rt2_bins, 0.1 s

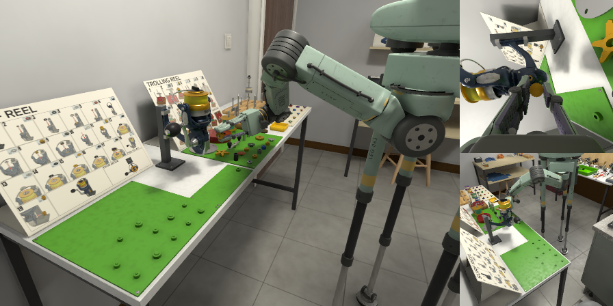R 520 -440 116, 98 -1 -20, -20 13 -97, 25. Base. Camera 938 327 431, -46 -79 -41, -87 50 1

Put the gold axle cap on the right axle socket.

0 133 123 128 131 124 127 217 128 128 128
